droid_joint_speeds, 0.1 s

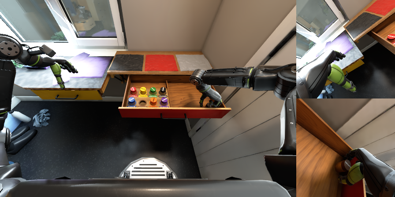R joints 101 39 -128 87 83 -100 139, 458 -369 47, -22 -7 -97, -12 -99 10, 56, tips 15 12 124, 24 82 126, 6 83 126, -10 40 66, -21 39 60. L joints 47 58 -11 108 60 -101 21, 480 382 239, 0 0 -100, -100 0 0, 96, tips 15 12 123, 21 -106 124, 4 -106 125, -13 -107 122, -28 -104 102. Torso joints 240. Base. Head 0 50. Camera 99 0 542, 64 0 -77, 0 -100 0

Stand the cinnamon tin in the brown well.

[0.00, 0.00, 0.00, 0.00, 0.00, 0.00, 0.00, 0.42, 0.000, 0.000, 0.000, 0.000, 0.000, 0.000, 0.000, 0.000, 0.000, 0.000, 0.000, 0.000, 0.000, 0.000, 0.000, 0.00, 0.00, 0.00, 0.00, 0.00, 0.00, 0.00, 0.00, 0.000, 0.000, 0.000, 0.000, 0.000, 0.000, 0.000, 0.000, 0.000, 0.000, 0.000, 0.000, 0.000, 0.000, 0.000, 0.000, 0.000, 0.000, 0.00, 0.00, 0.00]
